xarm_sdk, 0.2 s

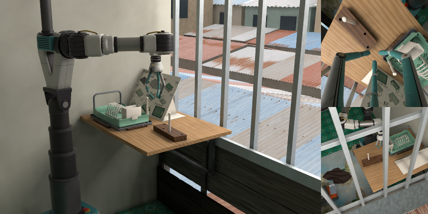R 538 -150 203, 1 -2 -100, -1 100 -2, 29, tips 0 -21 199, 18 11 199, -18 11 199. Base. Camera -1052 -1757 751, 69 68 -26, 70 -71 0
arm.set_servo_cartesian([537.9, -150.3, 203.2, -179.1, 0.4, -179.5])
arm.set_gripper_position(143)
arm.move_thumb(0.0, -21.0, 199.1)
arm.move_index(18.4, 10.5, 199.1)
arm.move_middle(-18.2, 10.8, 198.9)
base.move(0.0, 0.0, 0.0)

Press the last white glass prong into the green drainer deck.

arm.set_servo_cartesian([520.0, -213.6, 191.3, -179.3, 0.1, -180.0])
arm.set_gripper_position(141)
arm.move_index(18.1, 10.1, 199.2)
arm.move_middle(-17.7, 10.5, 199.0)
base.move(-0.1, 0.2, 0.0)
